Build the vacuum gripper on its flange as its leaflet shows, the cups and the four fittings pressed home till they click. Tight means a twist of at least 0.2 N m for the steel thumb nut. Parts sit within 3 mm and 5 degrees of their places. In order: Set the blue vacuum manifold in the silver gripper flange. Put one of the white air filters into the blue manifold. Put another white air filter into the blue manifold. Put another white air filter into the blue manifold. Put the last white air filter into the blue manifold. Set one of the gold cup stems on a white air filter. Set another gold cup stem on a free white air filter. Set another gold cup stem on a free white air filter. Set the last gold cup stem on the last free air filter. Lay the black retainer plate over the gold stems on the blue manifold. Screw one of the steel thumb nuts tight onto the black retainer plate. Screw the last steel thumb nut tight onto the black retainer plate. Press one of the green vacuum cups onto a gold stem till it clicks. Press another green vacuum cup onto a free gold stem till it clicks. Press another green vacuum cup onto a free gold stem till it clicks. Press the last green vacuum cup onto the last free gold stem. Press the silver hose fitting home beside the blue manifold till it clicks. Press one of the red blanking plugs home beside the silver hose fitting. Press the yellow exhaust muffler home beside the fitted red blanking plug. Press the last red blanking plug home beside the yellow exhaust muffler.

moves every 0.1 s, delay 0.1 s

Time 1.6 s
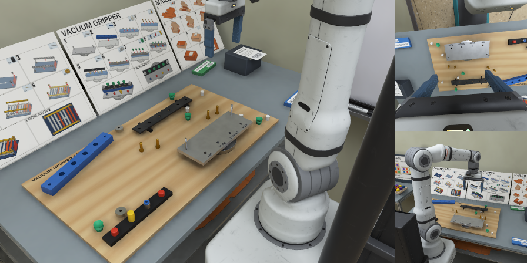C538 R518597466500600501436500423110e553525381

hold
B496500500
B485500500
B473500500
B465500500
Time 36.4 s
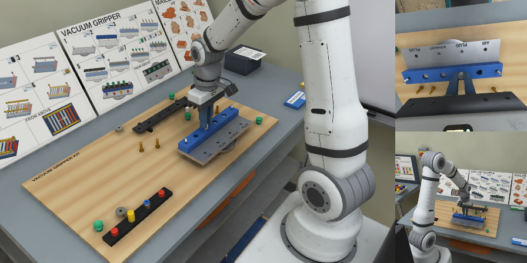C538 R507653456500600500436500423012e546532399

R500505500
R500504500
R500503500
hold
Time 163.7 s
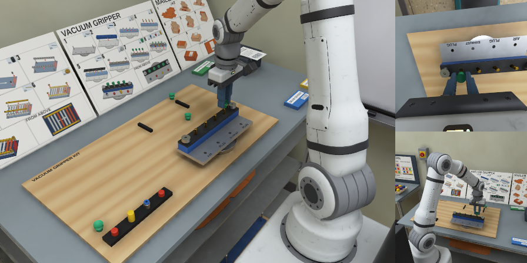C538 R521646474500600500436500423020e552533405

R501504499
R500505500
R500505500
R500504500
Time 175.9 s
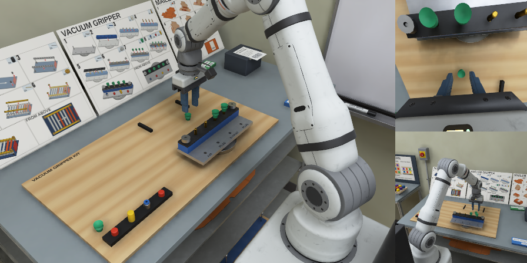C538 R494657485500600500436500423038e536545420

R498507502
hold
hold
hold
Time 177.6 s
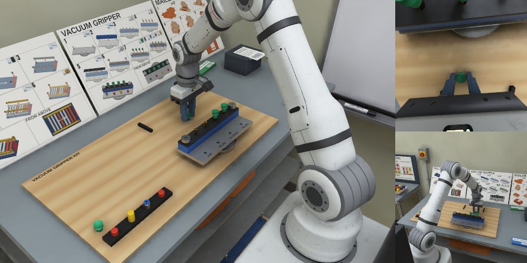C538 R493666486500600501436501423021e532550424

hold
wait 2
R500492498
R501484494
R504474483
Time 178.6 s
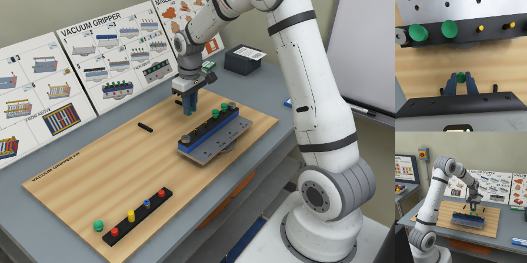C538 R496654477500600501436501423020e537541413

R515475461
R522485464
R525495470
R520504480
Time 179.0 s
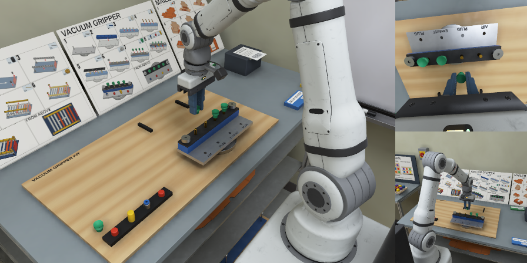C538 R501644461499600501436501423020e546532399

R511506490
R504505497
hold
hold
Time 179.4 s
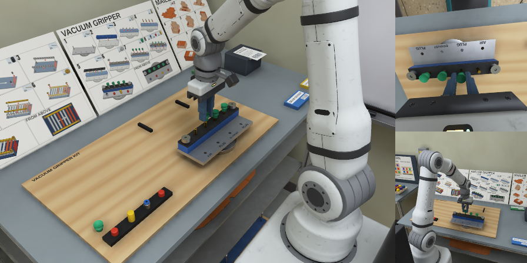C538 R507646456500600501436500423020e549530395

hold
R500501500
R500503500
R500505500
R500505500
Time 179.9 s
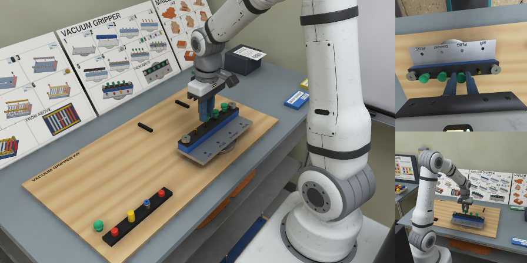C538 R507646456500600501436500423020e549531395

R500504500
R500504499
hold
hold
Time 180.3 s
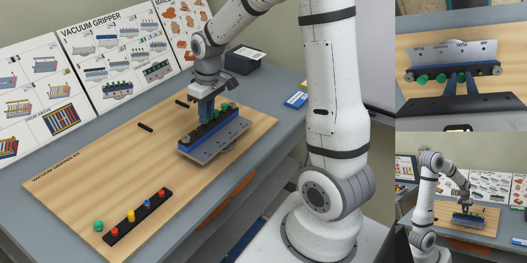C538 R507648456500600501436500423020e548531396

hold
R500502500
R500505500
R500507500
R501507500
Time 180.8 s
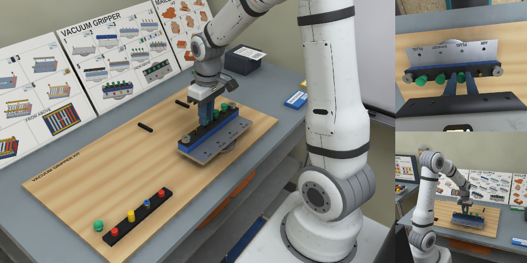C538 R507649456500600501436500423020e548531397

R501505500
R500502500
R500499500
R500497500
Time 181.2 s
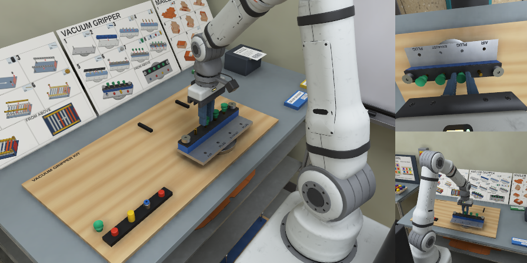C538 R507649456499600501436500423020e548531397

hold
R501497500
hold
hold
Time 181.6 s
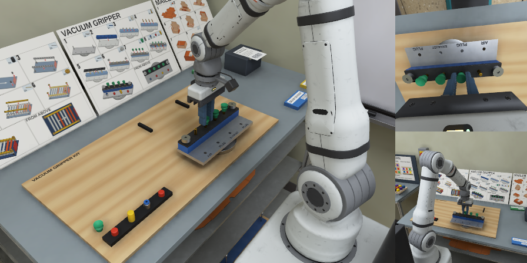C538 R507649456500600501436500423020e548531397

R500497500500500500510
hold
hold
hold
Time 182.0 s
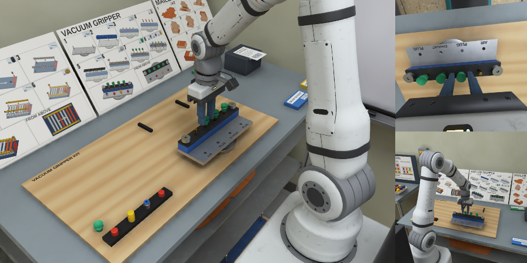C538 R507648456499600501436500423030e548531397

hold
hold
R501491499500500500508
R498482497
R488480484
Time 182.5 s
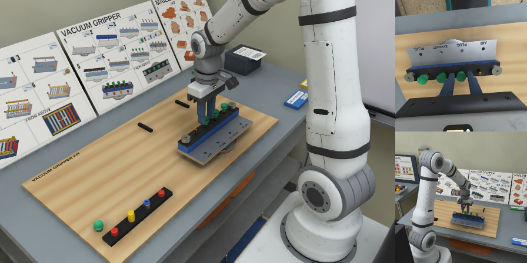C538 R507646456500600501436500423030e548531396

R475487468
R467495457
R465500454
R465503454
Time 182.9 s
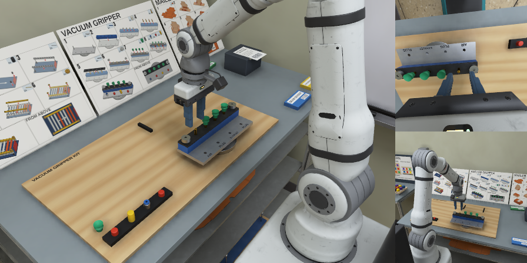C538 R497642443500600501436501423038e549529389

R464505454
R464506453500500500500
R464507453
R464508453
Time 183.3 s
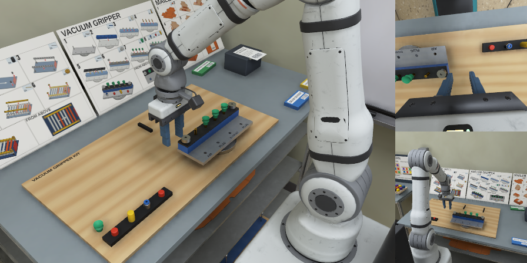C538 R483643425500600501436501423038e545529384

R464509454
R465510454
R464511454
R464512454
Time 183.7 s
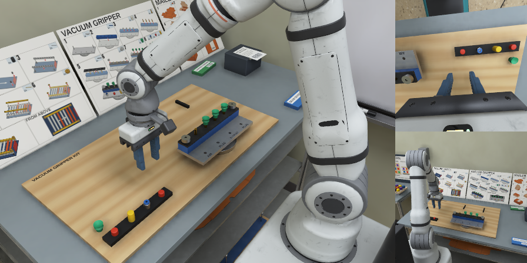C538 R468647406500600501436501423038e537530380

R464513454
R465514455
R465514456
R467516459
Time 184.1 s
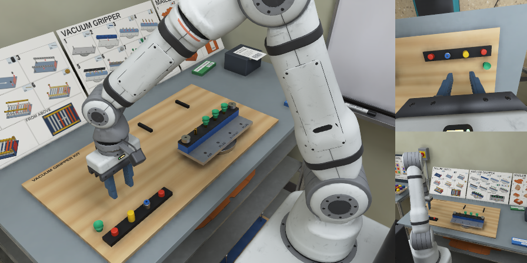C538 R454652388500600501436501423038e526534376

R472517464
R482517476
R491514488
R497508496
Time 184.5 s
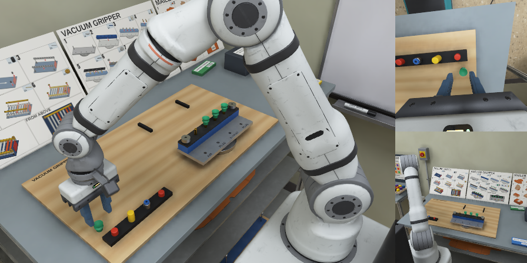C538 R445659375500600501436501423038e516539371

hold
hold
hold
R499506501
R499512501
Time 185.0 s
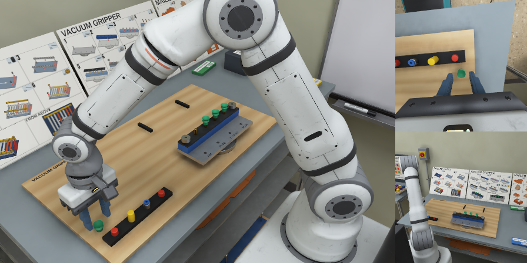C538 R444660375500600501436500423038e514540371

R499515500
R500513500
R500509500
R500505500
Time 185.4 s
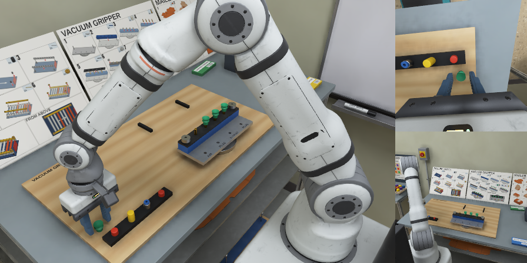C538 R444665375500600501436500423038e511542371

R500502500
hold
hold
R500500500500500500462
hold
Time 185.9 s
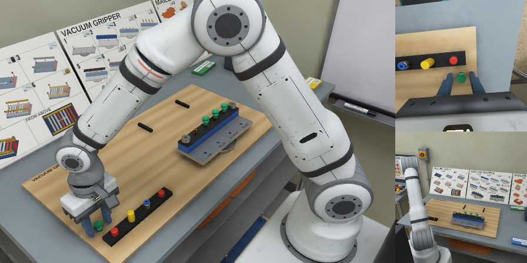C538 R444666375500600501436500423038e510543371

hold
hold
hold
hold
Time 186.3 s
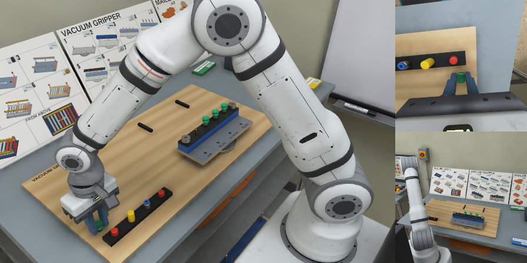C538 R444666375500600501436500423020e510543371

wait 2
R503492503
R507485509
R516479521
R525478532
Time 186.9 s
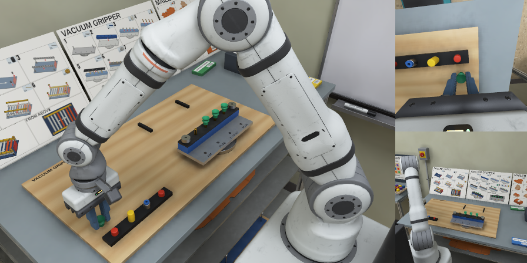C538 R446663377499600501436500423020e513541372

R531479540
R533480543
R534483544
R534484544
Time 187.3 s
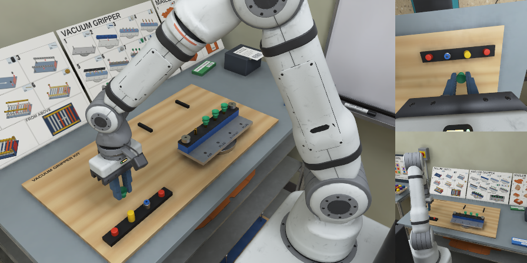C538 R458654393499600500436500423020e524535377

R534485545
R534486545
R534487545
R535488545
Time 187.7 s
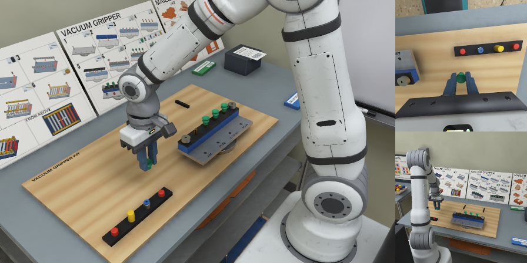C538 R472649411499600500436500423020e536531382

R535489545
R535490545
R534491546
R534493546
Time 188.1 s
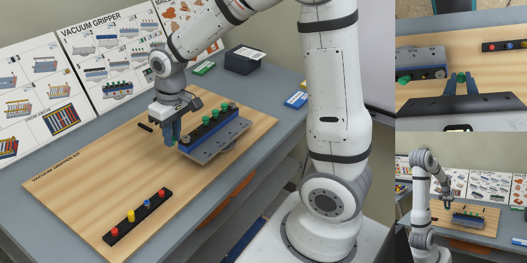C538 R486644429499600500436500423020e544529385

R532497543
R529500537
R519505525
R509508514
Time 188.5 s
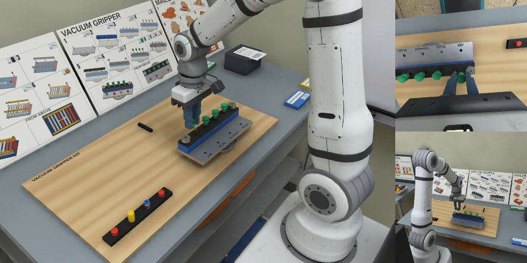C538 R498643445499600501436500423020e548529389

R502507505
hold
hold
R500500500
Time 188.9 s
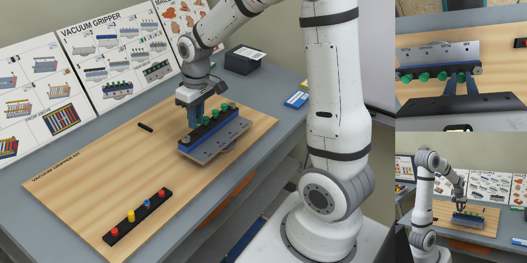C538 R500646447500600501436501423020e547530392

hold
hold
R500502499
R500504499
R500505499
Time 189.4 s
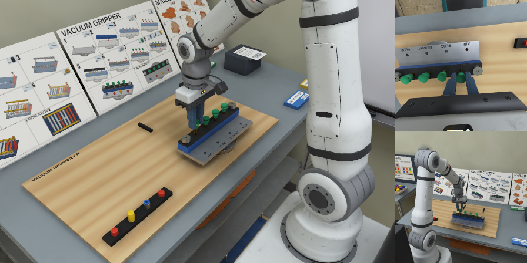C538 R499646447500600501436501423020e547530392

R501505500
R501505500
R500505500
hold
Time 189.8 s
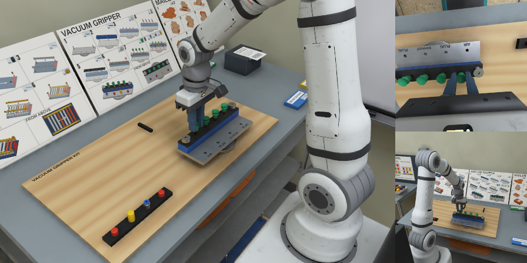C538 R500648447500600501436501423020e547530393

hold
hold
R501502500
R500504500
R500506500
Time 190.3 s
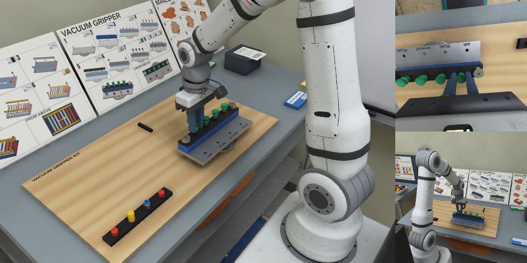C538 R500649447500600501436501423020e546530393

R500508500
R500506500
R500502500
R500499499
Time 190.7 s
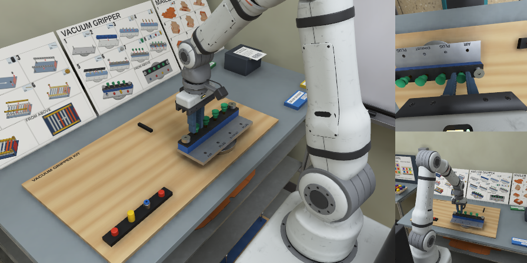C538 R500649447500600501436501423020e546530393

R500497499
hold
R500498500
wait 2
R500498500500500500510
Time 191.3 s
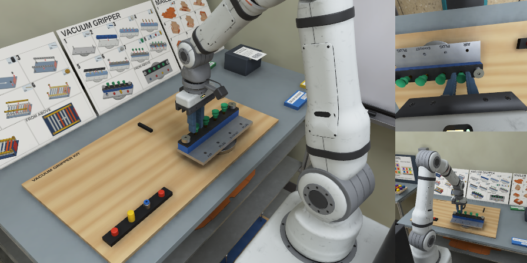C538 R500649447500600501436501423020e546530393

hold
hold
hold
hold
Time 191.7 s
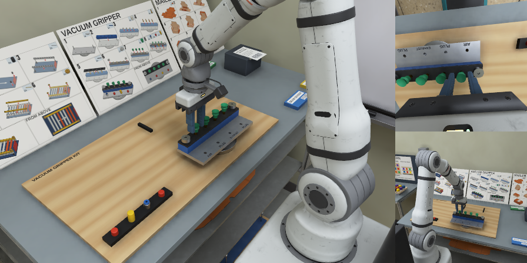C538 R499648447500600501436501423030e546530393

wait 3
R500491500
R499482497500500500503
R491480482
R482486465
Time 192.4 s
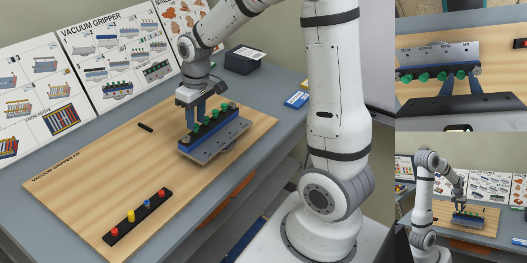C538 R499644446500600501436501423033e548530391

R476495454
R475501451
R475506450
R474509449
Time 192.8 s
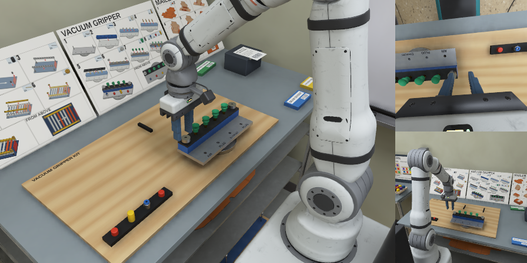C538 R490642428500600502436501423033e549528383

R475512449
R475514450
R475516450
R475517452
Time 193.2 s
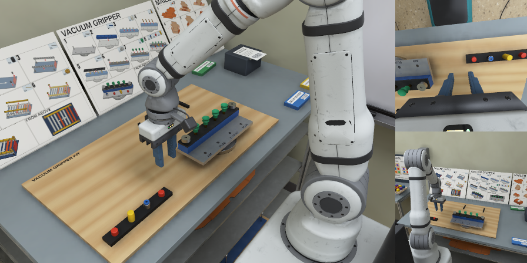C538 R480647408500600502436501423033e545528379

R477519456
R480520462
R487519475
R494515487
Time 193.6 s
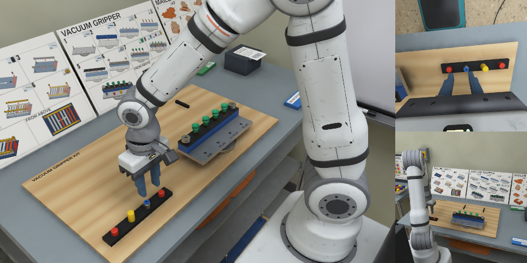C538 R471655391500600501436501423033e536530376

R499509496
hold
hold
hold
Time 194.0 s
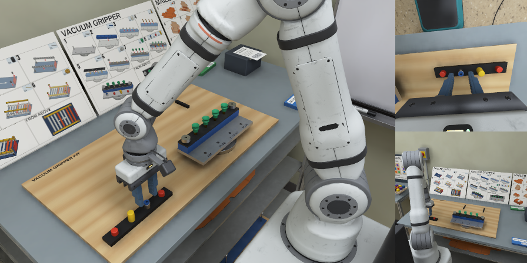C538 R470658390500600501436501423033e532532376

R499506501
R499512501
R499515501
R500514500
R501510500
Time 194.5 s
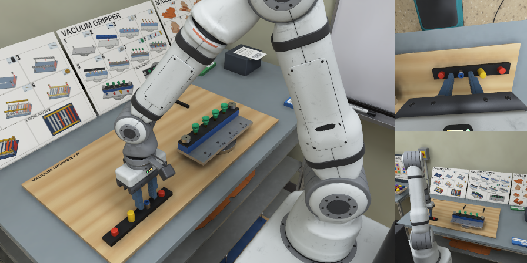C538 R470662390500600501436500423033e529533377

R500506500
hold
hold
R500500500500500500467
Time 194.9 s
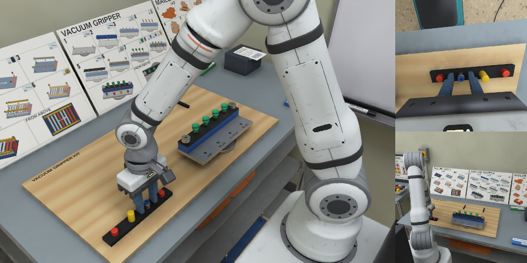C538 R470665390500600501436500423033e527534377

hold
hold
hold
hold
hold
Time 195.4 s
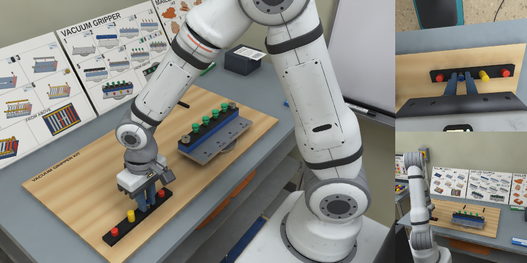C538 R470665390500600501436500423016e527534377

hold
hold
R500491500
R501481501
R507470508
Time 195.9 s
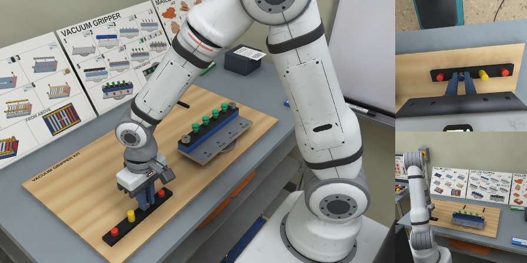C538 R470663390500600501436500423014e528534377

R514466517
R522473529
R529484536
R532494541
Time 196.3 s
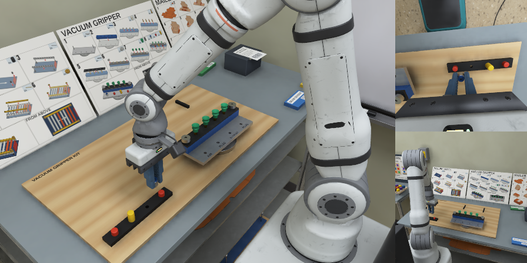C538 R476651398499600500436500423014e539529377

R533499542
R534502542
R534504542
R534504542
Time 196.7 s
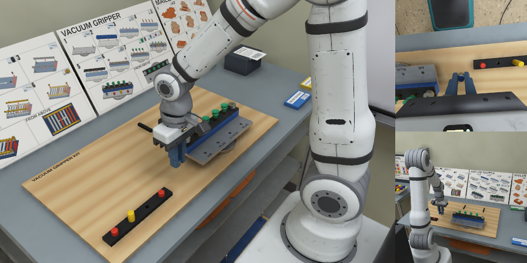C538 R490651415499600500436500423014e547528380

R533505541
R530507538
R527509533
R518511523
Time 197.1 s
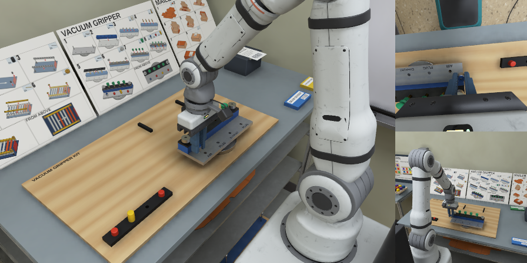C538 R502653430500600500436500423014e550528385

R509511512500500500500
hold
R500503500
hold
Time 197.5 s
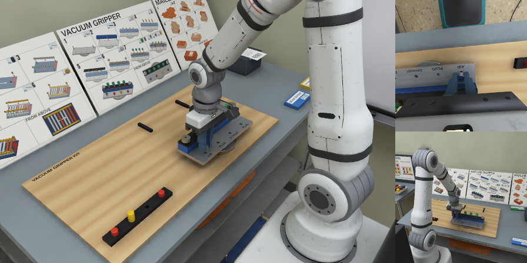C538 R506657435500600500436500423014e548529389

hold
hold
R500502500
R500504500
R500505500
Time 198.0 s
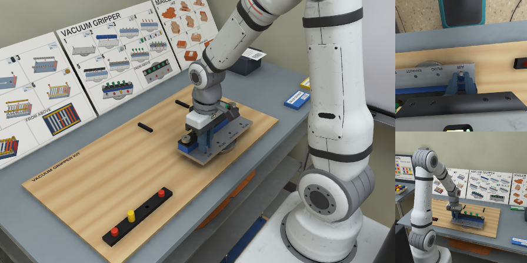C538 R506657435500600501436500423014e548529389

R500504499
R500504499
R500505500
R500504500
